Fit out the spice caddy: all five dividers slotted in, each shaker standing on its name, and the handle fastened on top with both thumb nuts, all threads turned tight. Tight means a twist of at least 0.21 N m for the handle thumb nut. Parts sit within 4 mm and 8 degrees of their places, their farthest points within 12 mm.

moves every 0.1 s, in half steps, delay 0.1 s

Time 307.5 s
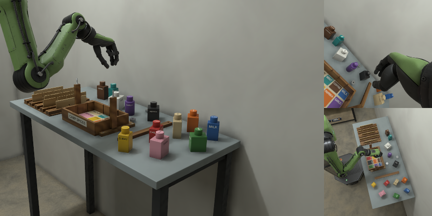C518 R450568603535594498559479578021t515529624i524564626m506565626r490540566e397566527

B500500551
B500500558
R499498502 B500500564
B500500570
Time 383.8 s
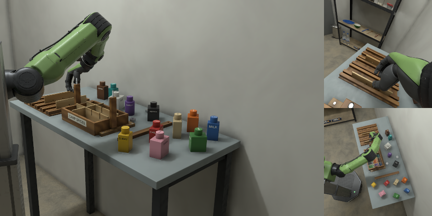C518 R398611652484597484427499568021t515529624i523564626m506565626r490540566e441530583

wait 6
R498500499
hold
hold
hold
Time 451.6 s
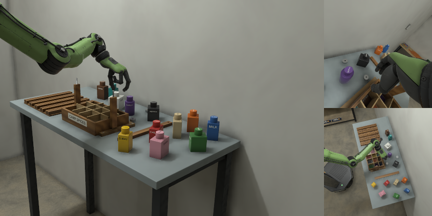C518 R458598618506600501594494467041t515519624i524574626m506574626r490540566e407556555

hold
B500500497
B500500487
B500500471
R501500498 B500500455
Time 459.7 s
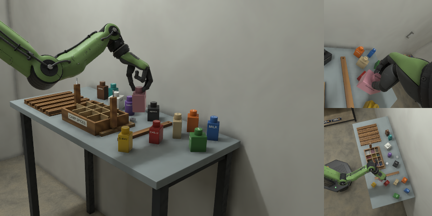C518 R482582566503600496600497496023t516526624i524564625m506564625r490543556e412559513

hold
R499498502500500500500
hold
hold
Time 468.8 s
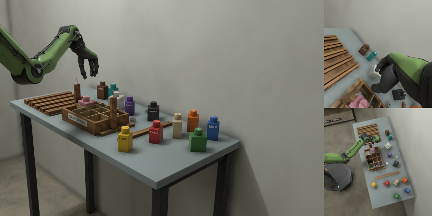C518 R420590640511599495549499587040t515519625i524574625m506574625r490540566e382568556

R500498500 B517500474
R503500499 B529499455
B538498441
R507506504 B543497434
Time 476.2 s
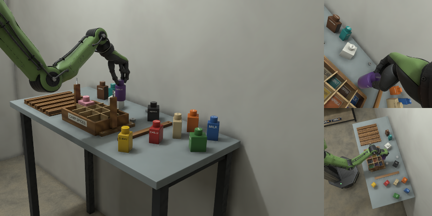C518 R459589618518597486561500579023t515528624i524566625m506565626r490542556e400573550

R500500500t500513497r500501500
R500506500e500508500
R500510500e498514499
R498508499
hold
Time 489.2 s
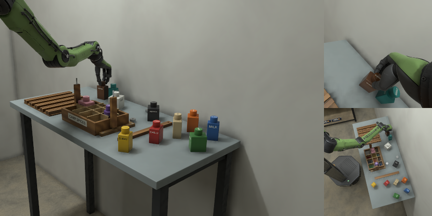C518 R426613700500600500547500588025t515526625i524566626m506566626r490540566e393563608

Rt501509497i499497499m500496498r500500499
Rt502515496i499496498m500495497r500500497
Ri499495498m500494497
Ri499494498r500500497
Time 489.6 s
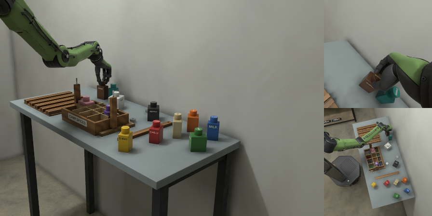C518 R426613700500600500547500588023t515528625i524566626m506566626r490540564e393563608

Rr500500497
Rt501513497m500494498
Rr500500497
hold
Rr500501497
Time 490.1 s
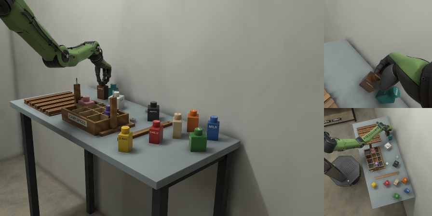C518 R426613700500600500547500588023t515528625i524566625m506566625r490540560e393563608

hold
R500490500
R500478500r500501498
R497460501
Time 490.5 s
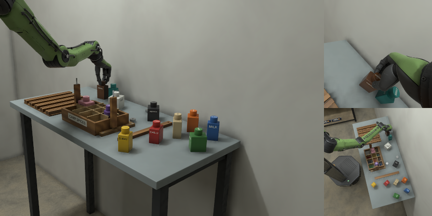C518 R426612700500600500547500588023t515528625i524566625m506566625r490541557e393563608

R493444500
R478430499501494498500r500501499
R455426494499488497500
R432430493498482499500
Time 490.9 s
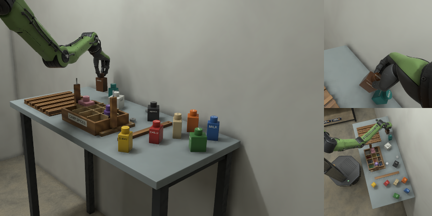C518 R423600700501600500545499589023t515528625i524566625m506566625r490542556e393564608

R420436490498480499500
R417448488497478501500
R424458488499480502500
R438466491500482500500
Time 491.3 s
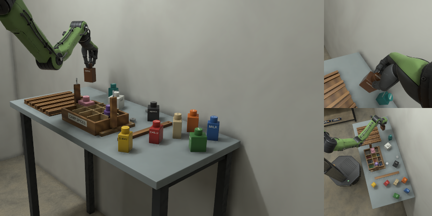C518 R408588698502600499531500595023t515528625i524566625m506566625r490543555e387566608

R455476494500486500500
R471486497
R487494499499496502500t500512496
R496500500
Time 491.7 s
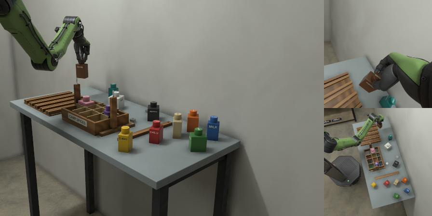C518 R400584697501600500524500597023t515528625i524566625m506566625r490543555e381567609

hold
hold
B500500497
B499500489
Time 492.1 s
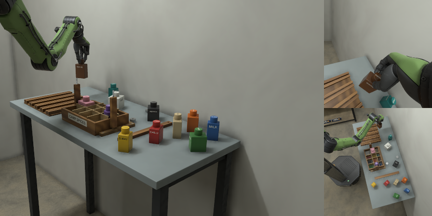C518 R399584697501600500523500597023t514528624i524565625m506566625r490543555e381567609

B497500476
B495500462
R503498495 B494500450
B493500440
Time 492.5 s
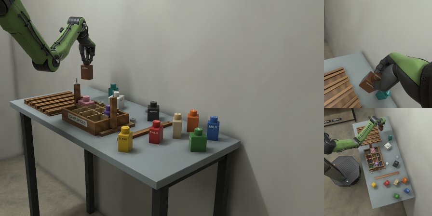C518 R410584689501600499531500595023t514528624i524565625m506566625r490543555e384567604

R501498498500502500500 B491500432
R500498500 B490501425
R501498498 B490501420
B490501418
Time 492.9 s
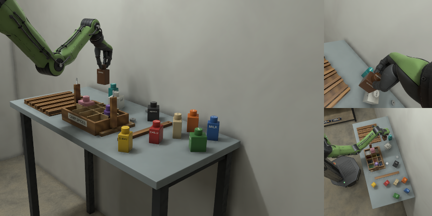C518 R436584665501600499549500587023t514528624i524565625m506566625r490543555e393567588

B490501418
B490501420
B491501424
B492501432
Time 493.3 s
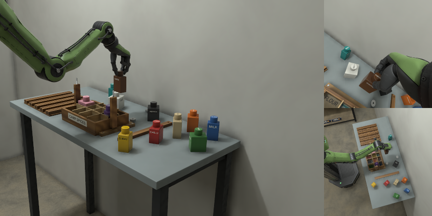C518 R459584632501600499568500573023t514528624i524565625m506566625r490543555e399567567

B493501440
R499500502 B494500450
B495500461
R498498503 B496500474
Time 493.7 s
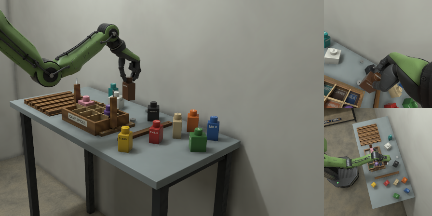C518 R470584606500600499579500561023t514528624i524565625m506566625r490543555e401567550

B498500487
R500498504
R501500503
hold
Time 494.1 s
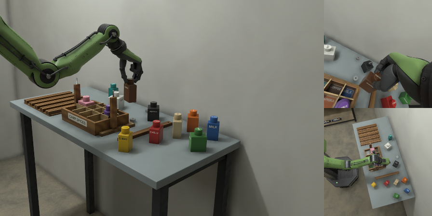C518 R471584600500600499581500558023t514528624i524565625m506566625r490543555e400567545

Rt502512497
hold
hold
R499500502500500500500
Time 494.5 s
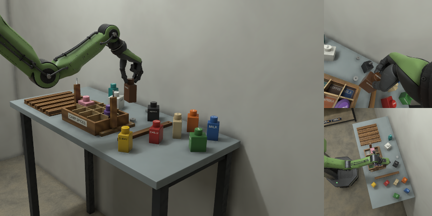C518 R471584600500600499581500559023t515528624i524565625m506566625r490543555e400567545

hold
hold
hold
R487494506500496500500
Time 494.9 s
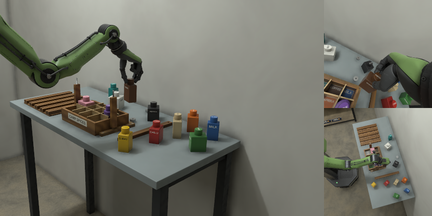C518 R471584601500600499581500559023t515528624i524565625m506566625r490543555e400567545

R473488514500492500500
R455480525500484500500
R441474533500480500500
R426474540502474501500
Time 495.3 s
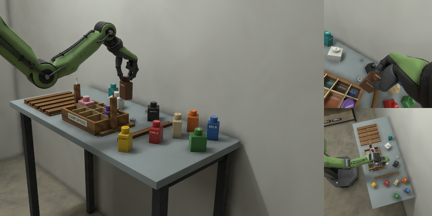C518 R465581604500600499576500565023t515528624i524565625m506566625r490543555e398568547

R419482543502472501500
R430506536502474501500
R448530525500482500500
R473540514500490500500
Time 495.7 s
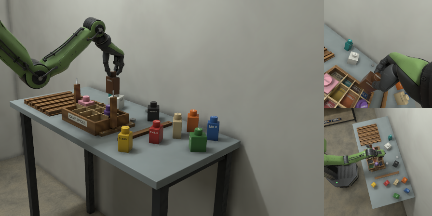C518 R450580612500600500563500577023t515528624i524565625m506566625r490543555e389569553

R490536506
R499522502
hold
hold
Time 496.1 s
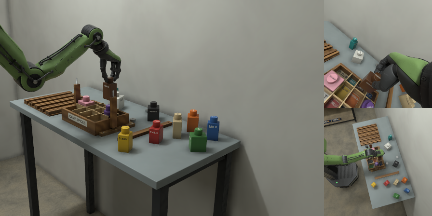C518 R448586613500600500561500579023t515528624i524565625m506566625r490543555e385572553

hold
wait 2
R497500501503500499500
hold
R497500501501500498500
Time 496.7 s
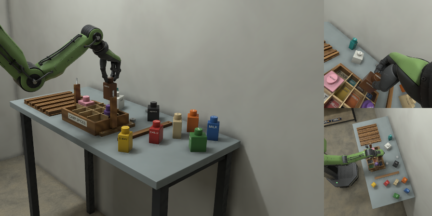C518 R448586613501600501561499579023t515528624i524565625m506566625r490543555e384572553

R500498500t500512498
hold
hold
hold
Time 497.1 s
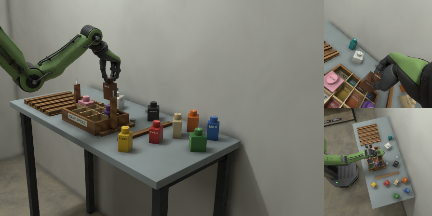C518 R448586613501600501561498579023t514528625i524565625m506566625r490543555e384572553

hold
R500502500
R500514500e500516500
R500532500e500532500
R500548500e498544499
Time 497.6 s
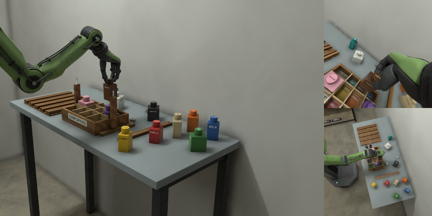C518 R448588613501600501561498579023t514528625i524565625m506566625r490543555e384573553

R500552500e497546498
R498550499e497546498
R498542499e500544500
R500542500e500544500
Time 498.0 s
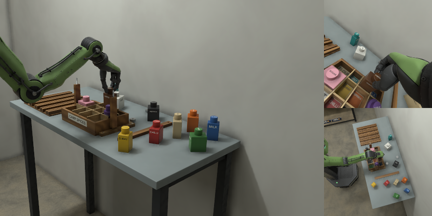C518 R448599613501600501561498579023t514528625i524565625m506566625r490543555e383583552

R502542501e500544500
R500542500e500544500
R500536500e502542501
R499526502e502538504
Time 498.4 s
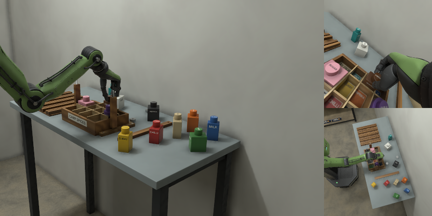C518 R448608613501600501561498579023t514528625i524565625m506566625r490543555e383592552

hold
Rt502512497
R500500500
hold
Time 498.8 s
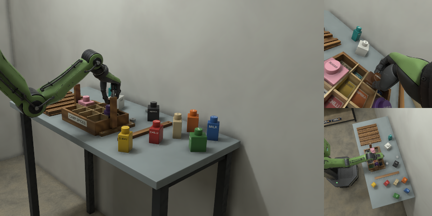C518 R448610613501600501561498579023t515528625i524565625m506566625r490543555e384596553

hold
Rt501509498i500495499m500496499
Rt500502500i500499500m500499500
R498498499t500499500i500501500m500501500
R498496499t500498500i499502500m500502500
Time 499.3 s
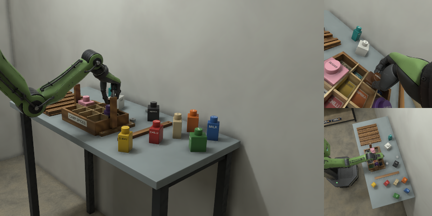C518 R448610613501600501561498579024t515527625i524566626m506566626r490543555e384596553

R500492500t500497500i500504500m500504500
R500484500t500495500i500505500m500505500r500500501
R499474502t500494500i500506500m500505500r500498505
R499468502500500500500i500503500r500497506
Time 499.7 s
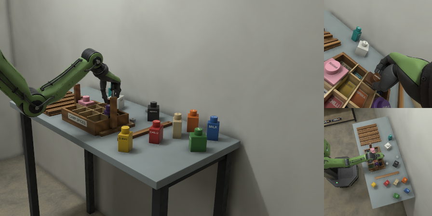C518 R448608613501600501561498579031t515524625i524570626m506570626r490543555e384596553

R500464500t500498500r500497507
R500464500500500500500r500499506
R500470500
R499482502r500501503
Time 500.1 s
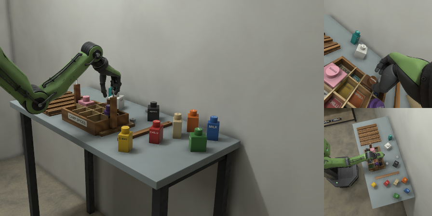C518 R448601613501600502561498579038t515520625i524573626m506573626r490539563e387593555

hold
R500498500
hold
hold
R500488500
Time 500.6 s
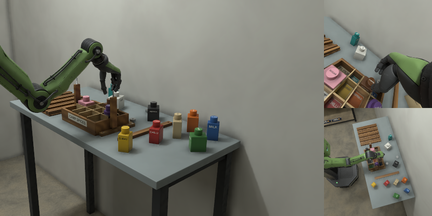C518 R448599613501600502561498579038t515520625i524573626m506573626r490540566e388593556

R503476499i500501500
R516462496500504500500
R531460490500510500500m500501500
R551464484499516502500
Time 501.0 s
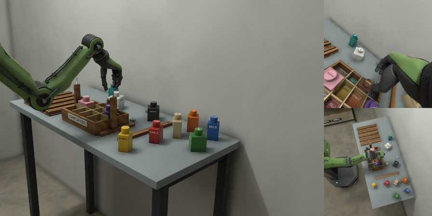C518 R450593612501600502563498578039t515520625i524574626m506573626r490540566e390591557

R566476478497520501500t500499500i500501500
R569486478497520501500t500499499
R560494480498518499500
R547496483500514500500
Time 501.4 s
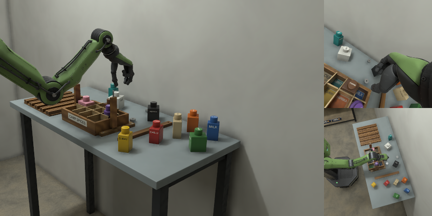C518 R463589608500600500572500569040t515519625i524574626m506574626r490540566e400585555

R533498487501510498500
R518500492500506500500
hold
hold
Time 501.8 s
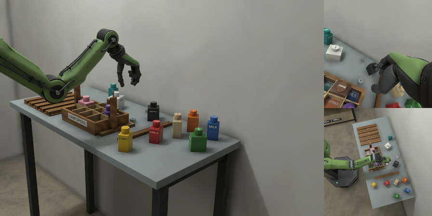C518 R468589606501600500577500564041t515519624i524575626m506574626r490540566e404583553

hold
B504500496
B517500484
B533499468
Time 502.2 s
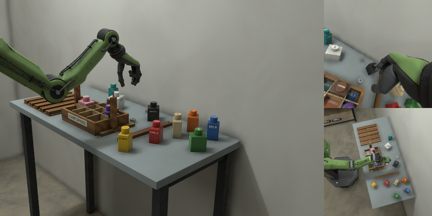C518 R469588606501600500577500564041t515519624i524575626m506574626r490540566e405583553

R508504502500500500500 B547498454
B552498449
B550498453
B539499463
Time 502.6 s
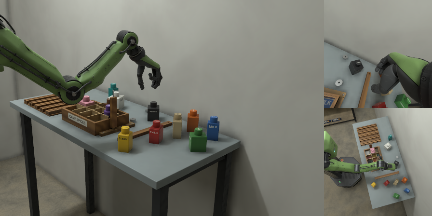C518 R494589596501600499585500553041t515519624i524575626m506574626r490540566e420583552

B522499479
hold
R491494499
hold
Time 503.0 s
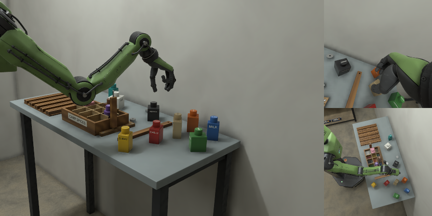C518 R503589591501600499587500549041t515519624i524575626m506574626r490540566e430583550

hold
hold
hold
hold
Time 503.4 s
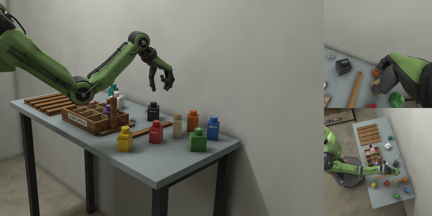C518 R503589591501600500587499549041t515519624i524575626m506574626r490540566e429583550

R498498499
R510500494500504500500
R524504486500508500500
R539506477500512500500
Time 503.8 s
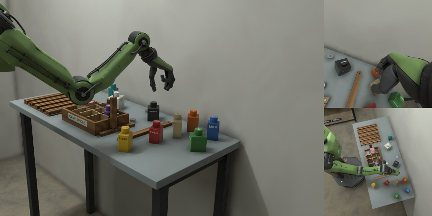C518 R504589590501600500588499547041t515519624i524575626m506574626r490540566e430583550

R550510466500516500500
R561516459500520500500
R565528457500522500500
R553540464502518501500
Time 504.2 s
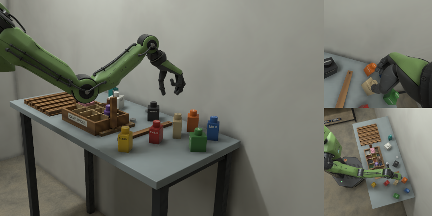C518 R514591583500600499593500536041t515519624i524575626m506574626r490540566e435580546

R536548475500512500500
R517544487
R506536494
R500520500
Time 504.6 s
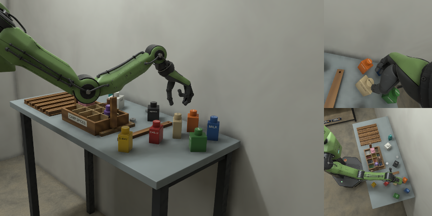C518 R521600579500600500595500530041t515519624i524575626m506574626r490540566e437579542

hold
hold
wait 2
R500514500
R500530500
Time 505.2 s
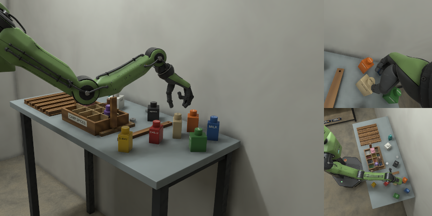C518 R521602579500600500595500530041t515519624i524575626m506574626r490540566e436580542

R500542500
R500538500
R500534500
R499526502
